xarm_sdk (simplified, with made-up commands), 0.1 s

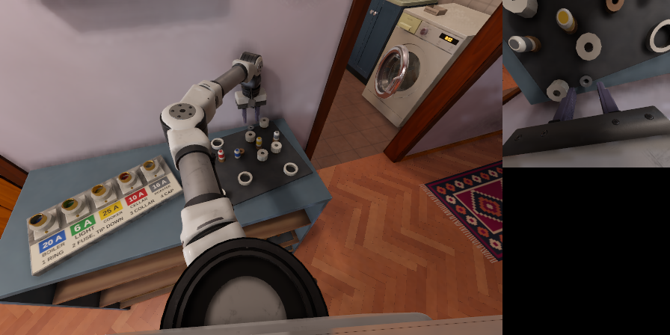R 904 -44 869, 0 0 -100, -20 98 0, 39. Base. Camera 244 -5 1418, 60 -4 -80, -6 -100 0
arm.set_servo_cartesian([903.9, -43.7, 868.9, 179.8, -0.2, -168.2])
arm.set_gripper_position(303)
base.move(0.0, 0.0, 0.0)

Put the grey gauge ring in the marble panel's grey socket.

arm.set_servo_cartesian([903.9, -43.7, 843.9, 179.7, -0.2, -168.3])
